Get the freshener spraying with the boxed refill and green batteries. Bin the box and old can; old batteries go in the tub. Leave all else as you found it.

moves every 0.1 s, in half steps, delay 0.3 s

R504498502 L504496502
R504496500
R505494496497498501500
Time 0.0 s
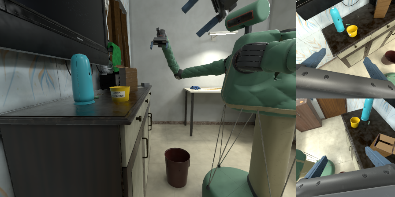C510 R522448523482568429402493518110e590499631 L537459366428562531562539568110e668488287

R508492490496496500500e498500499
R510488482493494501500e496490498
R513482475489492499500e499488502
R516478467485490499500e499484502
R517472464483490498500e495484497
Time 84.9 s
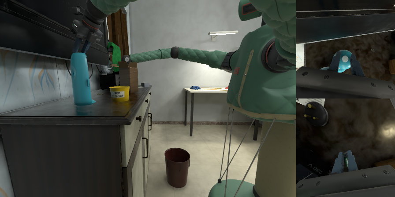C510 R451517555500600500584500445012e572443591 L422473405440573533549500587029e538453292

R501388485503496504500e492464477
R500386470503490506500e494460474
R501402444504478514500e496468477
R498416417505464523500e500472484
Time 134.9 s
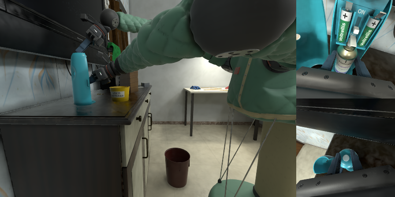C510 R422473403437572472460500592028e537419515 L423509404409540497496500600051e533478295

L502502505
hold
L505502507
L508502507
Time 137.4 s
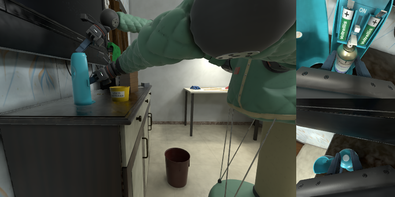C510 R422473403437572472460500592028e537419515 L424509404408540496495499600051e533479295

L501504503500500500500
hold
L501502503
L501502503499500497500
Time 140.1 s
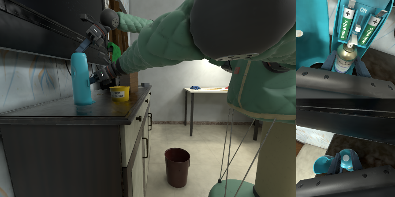C510 R422473403437572472460500592028e537419515 L424510403408540495494498600051e533480295

L500502500
L498502499
L496504498
L495504497
L495502497
L494504499
L493504501
hold
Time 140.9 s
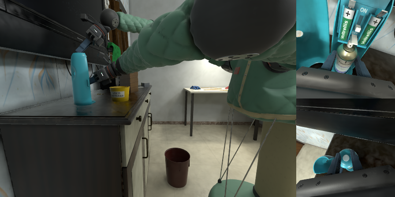C510 R422473403437572472460500592028e537419515 L424509403408540495494498600051e533480295

L497504501
L499504502
L500504504
hold
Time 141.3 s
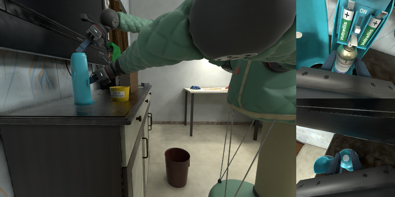C510 R422473403437572472460500592028e537419515 L423509403408540495494498600051e533480295

L502502505
L506502506
hold
L508502507
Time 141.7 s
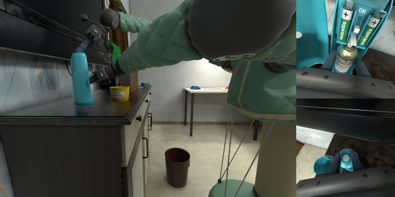C510 R422473403437572472460500592028e537419515 L423509404408539494493499600051e532479296

L509502505
L504502505
L501502503501498498500
L501504503501496498500
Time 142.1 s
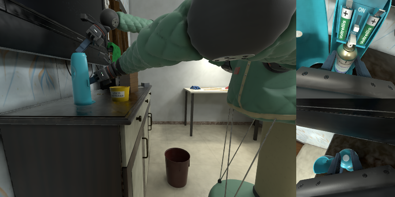C510 R422473403437573472460500592028e537419515 L424509404408539494493499600051e532480296

L500504500501496498500
L500504500501496498500
hold
L500504500
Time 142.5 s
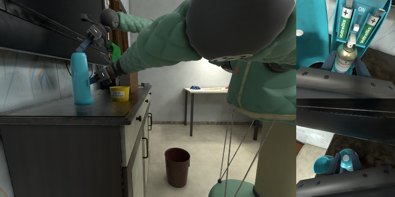C510 R422473403437572472460500592028e537419515 L424510404408540492491499600051e532480296

L503504499498498499500
hold
hold
L501502498
L502504496
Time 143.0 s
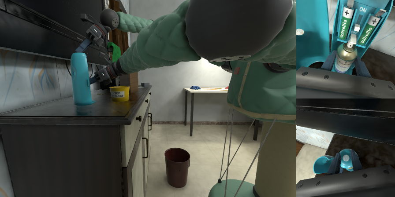C510 R422473403437572472460500592028e537419515 L424510404409540491490498599051e532480297

L505502496
L503502495
hold
hold
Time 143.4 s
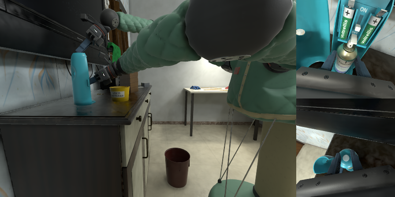C510 R422473403437572472460500592028e537419515 L424510403409540491489499599051e532480297

L498504495
hold
L498502492
L499502497
L500502500498500499500
L500504500498502499500
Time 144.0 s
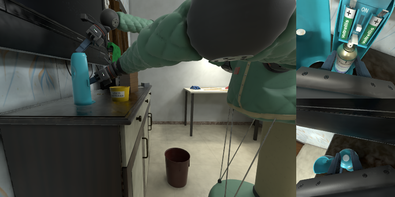C510 R422473403437572472460500592028e537419515 L424510403409540492490498599051e532480296

L500504500
L502502501497502501500
L500502500
L499502497500500500500
L496502495
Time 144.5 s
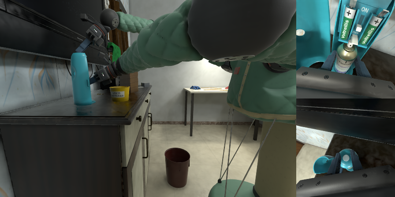C510 R422473403437572472460500592028e537419515 L424510403409540492491498600051e532480296

hold
L497502496
L496502495
hold
